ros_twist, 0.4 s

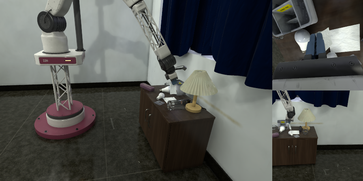R 426 898 537, -12 47 -88, 98 -7 -17, 2. Camera 1473 351 928, -90 21 -38, 21 98 4

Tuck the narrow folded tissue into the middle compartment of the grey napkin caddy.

twist: {linear: {x: -0.046, y: 0.008, z: 0.033}, angular: {x: 0.13, y: 0.24, z: -0.66}}
gripper: {position: 0.000}
